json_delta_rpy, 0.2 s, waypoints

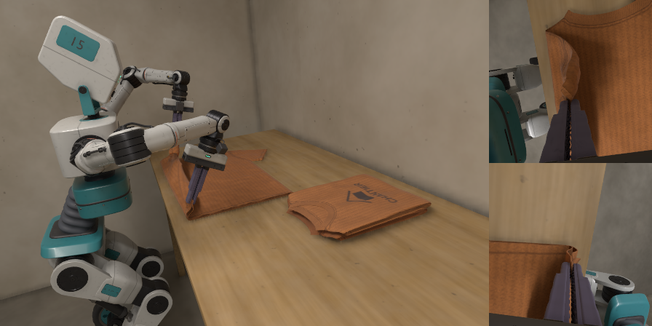R 316 -367 859, -46 0 -89, -89 0 46, 4. L 367 135 952, -26 0 -96, 96 0 -26, 3. Base. Camera 178 -1323 1284, 31 89 -32, 93 -36 -10

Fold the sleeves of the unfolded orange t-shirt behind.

{"right": {"position": {"x": 9.2, "y": 0.2, "z": -5.2}, "rotation": {"roll": 0.1, "pitch": 3.5, "yaw": 0.0}, "grip": 0.01}, "left": {"position": {"x": 27.7, "y": 0.1, "z": -16.4}, "rotation": {"roll": 0.1, "pitch": 3.6, "yaw": -0.1}, "grip": 0.01}, "base": {"forward": 0.1, "left": 0.0, "turn_left": 0.0}}
